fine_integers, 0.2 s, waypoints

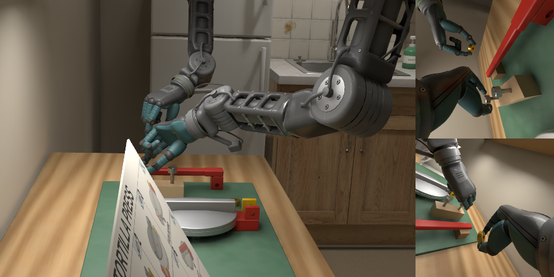R 284 -289 112, 35 9 -93, 82 46 35, 11, tips 15 28 124, 16 62 125, 7 45 63, -10 43 56. L 348 -138 86, 73 4 -68, -6 100 -1, 15, tips 15 -26 124, 16 -69 125, 7 -44 74, -10 -40 66. Base. Camera 742 1114 496, -38 -89 -25, -92 38 4
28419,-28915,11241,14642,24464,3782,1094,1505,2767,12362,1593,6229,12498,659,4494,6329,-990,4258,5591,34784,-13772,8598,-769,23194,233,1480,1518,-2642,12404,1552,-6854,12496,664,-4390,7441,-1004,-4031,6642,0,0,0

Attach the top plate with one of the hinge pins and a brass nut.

28423,-28919,11259,14643,24465,3781,0,1587,3453,12195,1682,5562,12306,655,4499,6267,-989,4313,5588,34789,-13767,8599,-768,23192,235,1084,1518,-2942,12404,1549,-6621,12497,657,-4392,7379,-1002,-4032,6616,-2,-6,0
